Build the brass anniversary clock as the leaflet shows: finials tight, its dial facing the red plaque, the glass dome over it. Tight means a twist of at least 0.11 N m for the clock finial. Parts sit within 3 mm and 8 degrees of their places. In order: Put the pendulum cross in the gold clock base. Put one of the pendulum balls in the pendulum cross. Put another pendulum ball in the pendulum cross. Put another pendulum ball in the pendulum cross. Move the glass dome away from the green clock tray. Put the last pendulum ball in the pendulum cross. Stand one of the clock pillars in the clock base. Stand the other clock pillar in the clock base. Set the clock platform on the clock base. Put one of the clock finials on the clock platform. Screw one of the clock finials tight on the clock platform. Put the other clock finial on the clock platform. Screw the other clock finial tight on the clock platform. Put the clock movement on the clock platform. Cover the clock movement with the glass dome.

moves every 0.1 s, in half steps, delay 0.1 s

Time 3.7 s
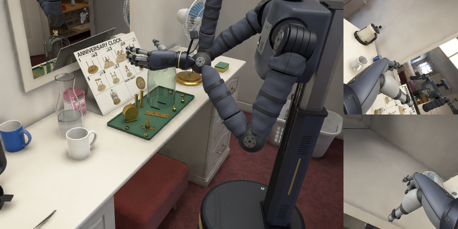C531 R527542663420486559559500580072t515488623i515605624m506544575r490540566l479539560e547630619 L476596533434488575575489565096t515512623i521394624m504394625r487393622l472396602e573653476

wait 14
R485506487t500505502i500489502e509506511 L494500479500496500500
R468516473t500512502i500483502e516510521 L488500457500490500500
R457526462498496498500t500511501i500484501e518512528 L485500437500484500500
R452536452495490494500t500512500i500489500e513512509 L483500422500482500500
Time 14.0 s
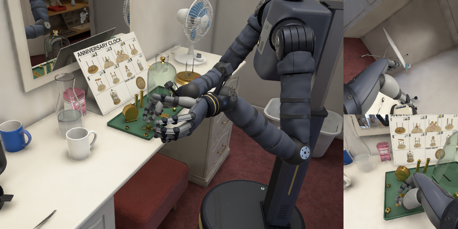C531 R481677538448578464443500582011t515528624i515565626m507543570r490540565l479539558e564646602 L494596418401488489490490599096t515512623i521394624m504394625r487393622l472396602e601649455

Rm500500502r500500501l500500501
Rm500500502r500500501
Rm500500502
R500498500m500500502
R500490500m500500502
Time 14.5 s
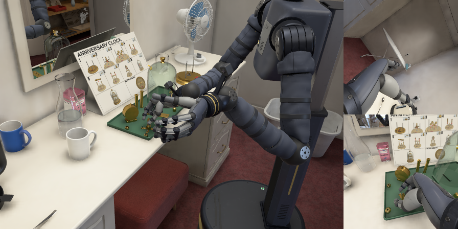C531 R481676538449578464443500582013t515526624i515567626m507543573r490540566l478539559e564646602 L494596418401488489490490599096t515512623i521394624m504394625r487393622l472396602e601649455

R500480500
R500476500
R500478500
R500486500
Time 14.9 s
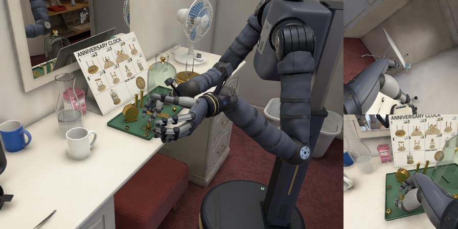C531 R481672538448578464443500582013t515526624i515567626m507543574r490540566l478539559e564646602 L494596418401488489490490599096t515512623i521394624m504394625r487393622l472396602e601649455

hold
hold
R512496503500498500500e499500512
R523494508
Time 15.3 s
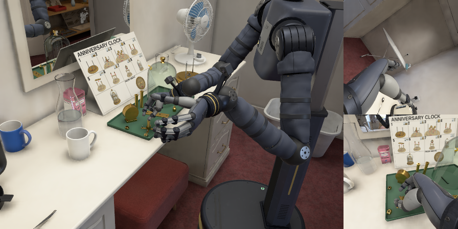C531 R483671538449578464442500582013t515526624i515567626m507543574r490540566l478539559e564646602 L494596418401488489490490599096t515512623i521394624m504394625r487393622l472396602e601649455

R531504513500496500500
R533516515500494500500
R521514512
R506504504500498500500
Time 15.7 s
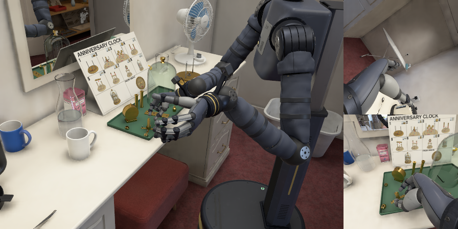C531 R488673541450578462440500580013t515526624i515567626m507543574r490540566l478539559e567648607 L494596418401488489490490599096t515512623i521394624m504394625r487393622l472396602e601649455

R500500500
hold
R498502500
R493514493
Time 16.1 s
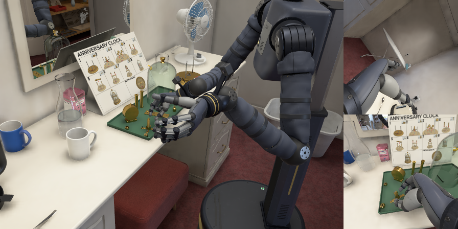C531 R488673541450578462440500580013t515526624i515567626m507543574r490540566l478539559e567648607 L494596418401488489490490599096t515512623i521394624m504394625r487393622l472396602e601649455

R483526489
R479532484
R479532484
R485526489
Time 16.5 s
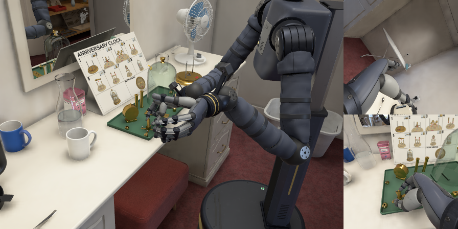C531 R484680538450578462440500580013t515526624i515567626m507543574r490540566l478539559e566647603 L494596418401488489490490599096t515512623i521394624m504394625r487393622l472396602e601649455

R491516491
R494508496
hold
R498500500
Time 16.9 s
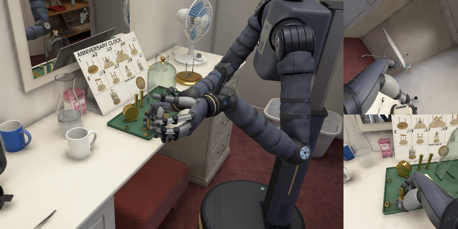C531 R482682536450578462440500580013t515526624i515567626m507543574r490540566l478539559e566647602 L494596418401488489490490599096t515512623i521394624m504394625r487393622l472396602e601649455

R500500500t500505500i501494500
hold
Rt500505500i501493500
Rt500505500i500493500
Rt500504500i500494500
